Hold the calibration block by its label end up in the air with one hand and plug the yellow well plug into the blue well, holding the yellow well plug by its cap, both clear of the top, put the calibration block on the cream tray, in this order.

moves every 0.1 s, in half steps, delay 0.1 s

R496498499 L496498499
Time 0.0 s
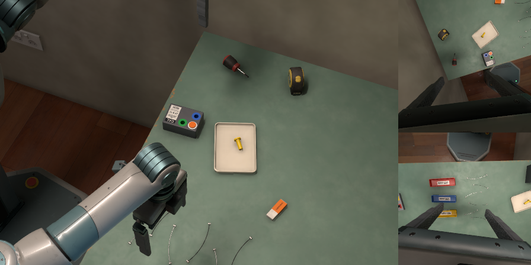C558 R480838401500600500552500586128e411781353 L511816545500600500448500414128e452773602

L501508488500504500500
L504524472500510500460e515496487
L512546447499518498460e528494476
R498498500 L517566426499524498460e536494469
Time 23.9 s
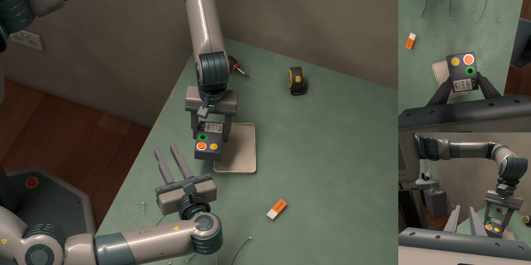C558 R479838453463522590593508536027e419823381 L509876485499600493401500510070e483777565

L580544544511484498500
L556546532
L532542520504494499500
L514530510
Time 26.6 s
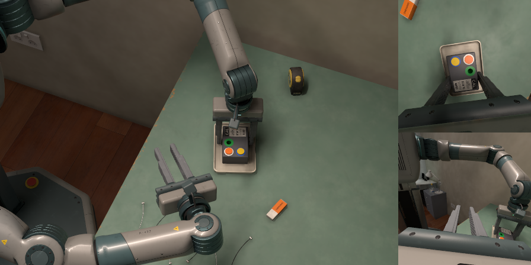C558 R479838453463522590593508536027e418823381 L524893493499600499400499501077e486785558

L498406500
L496382501500500500519
L496384501e490452516
L496402499
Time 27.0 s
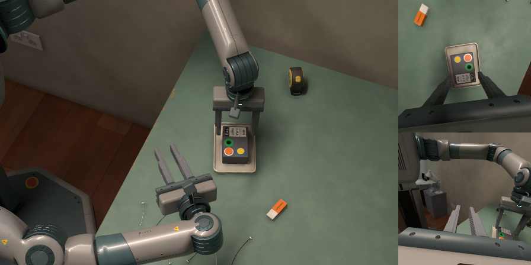C558 R479838453463522590593508536027e418823381 L524879493500600499400500501095e484780561

L496440499502500500500
hold
L498490500
hold
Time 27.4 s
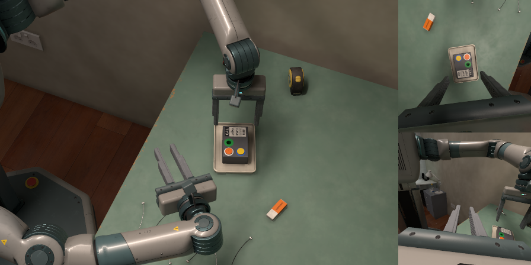C558 R479838452463522590593508536027e418823381 L524869493500600499400500501096e483775563

hold
hold
hold
hold
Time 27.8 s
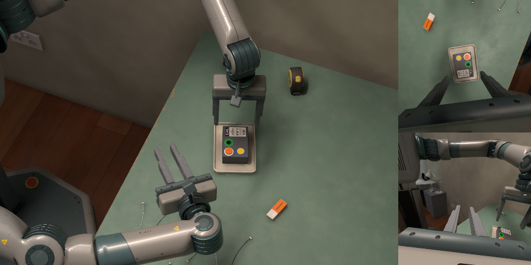C558 R479838453463522590593508536027e419823381 L524869493500600499400500501096e483775563

hold
hold
hold
hold
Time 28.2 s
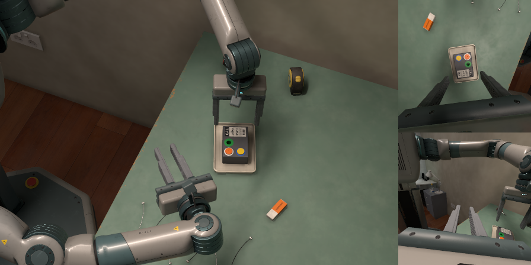C558 R479838453463522590593508536027e419823381 L524869493500600499400500501096e483775563

done
